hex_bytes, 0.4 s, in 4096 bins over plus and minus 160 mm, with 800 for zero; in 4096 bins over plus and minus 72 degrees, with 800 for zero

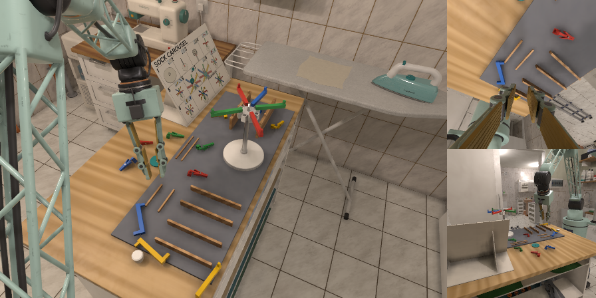R -183 707 597, 17 87 -45, 98 -13 13, 29. Base. Camera 1726, 2 72 70, 100 -3 0

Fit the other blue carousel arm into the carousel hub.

7FF4B6C2079373570BD5D800800800
